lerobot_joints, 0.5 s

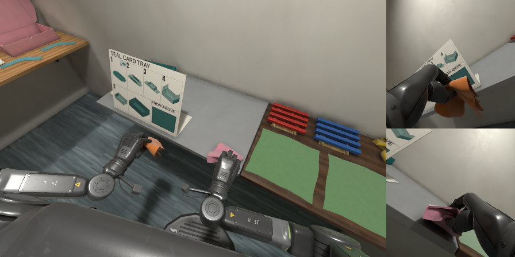R joints 25 20 -88 108 -58 -98 92, 373 -34 857, 71 -13 -69, 68 -12 72, 7, tips 17 40 122, 21 62 125, 4 61 125, -13 57 122, -27 58 109. L joints 11 78 -73 130 -67 -62 122, 346 278 903, 70 -8 -71, -70 7 -71, 4, tips 14 -35 125, 21 -54 127, 3 -54 127, -13 -48 122, -28 -49 110. Torso joints 348. Base. Head 14 52. Camera 67 20 1432, 59 15 -79, 24 -97 0
{"right_j1.pos": 24.7, "right_j2.pos": 19.5, "right_j3.pos": -88.5, "right_j4.pos": 107.6, "right_j5.pos": -58.4, "right_j6.pos": -97.8, "right_j7.pos": 92.2, "right_grip.pos": 7, "right_thumb_x.pos": 17.1, "right_thumb_y.pos": 40.3, "right_thumb_z.pos": 121.8, "right_index_x.pos": 21.0, "right_index_y.pos": 62.4, "right_index_z.pos": 125.5, "right_middle_x.pos": 4.3, "right_middle_y.pos": 61.3, "right_middle_z.pos": 125.3, "right_ring_x.pos": -13.0, "right_ring_y.pos": 56.7, "right_ring_z.pos": 122.1, "right_little_x.pos": -27.4, "right_little_y.pos": 58.1, "right_little_z.pos": 109.3, "left_j1.pos": 10.7, "left_j2.pos": 77.6, "left_j3.pos": -73.1, "left_j4.pos": 129.9, "left_j5.pos": -66.8, "left_j6.pos": -61.6, "left_j7.pos": 122.4, "left_grip.pos": 4, "left_thumb_x.pos": 14.4, "left_thumb_y.pos": -35.3, "left_thumb_z.pos": 125.2, "left_index_x.pos": 21.0, "left_index_y.pos": -54.0, "left_index_z.pos": 126.7, "left_middle_x.pos": 2.5, "left_middle_y.pos": -54.4, "left_middle_z.pos": 126.9, "left_ring_x.pos": -12.6, "left_ring_y.pos": -48.2, "left_ring_z.pos": 121.7, "left_little_x.pos": -27.7, "left_little_y.pos": -48.7, "left_little_z.pos": 109.6, "t1.pos": 347.7, "forward.pos": 0.0, "left.pos": 0.0, "turn_left.pos": 0.0, "pan.pos": 14.1, "tilt.pos": 52.1}

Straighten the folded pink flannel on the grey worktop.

{"right_j1.pos": 25.6, "right_j2.pos": 20.4, "right_j3.pos": -83.3, "right_j4.pos": 109.6, "right_j5.pos": -43.7, "right_j6.pos": -94.6, "right_j7.pos": 89.3, "right_grip.pos": 0, "right_thumb_x.pos": 16.1, "right_thumb_y.pos": 47.5, "right_thumb_z.pos": 119.5, "right_index_x.pos": 20.5, "right_index_y.pos": 52.7, "right_index_z.pos": 122.4, "right_middle_x.pos": 4.6, "right_middle_y.pos": 56.7, "right_middle_z.pos": 123.4, "right_ring_x.pos": -12.8, "right_ring_y.pos": 56.6, "right_ring_z.pos": 121.7, "right_little_x.pos": -27.5, "right_little_y.pos": 58.6, "right_little_z.pos": 109.3, "left_j1.pos": 10.7, "left_j2.pos": 77.6, "left_j3.pos": -73.1, "left_j4.pos": 129.9, "left_j5.pos": -66.7, "left_j6.pos": -61.6, "left_j7.pos": 122.4, "left_grip.pos": 0, "left_thumb_x.pos": 19.7, "left_thumb_y.pos": -73.6, "left_thumb_z.pos": 106.3, "left_index_x.pos": 19.3, "left_index_y.pos": -30.5, "left_index_z.pos": 115.7, "left_middle_x.pos": 4.6, "left_middle_y.pos": -41.0, "left_middle_z.pos": 120.0, "left_ring_x.pos": -13.0, "left_ring_y.pos": -47.5, "left_ring_z.pos": 121.4, "left_little_x.pos": -27.8, "left_little_y.pos": -48.7, "left_little_z.pos": 109.6, "t1.pos": 348.0, "forward.pos": 0.0, "left.pos": 0.0, "turn_left.pos": 0.0, "pan.pos": 14.1, "tilt.pos": 52.1}
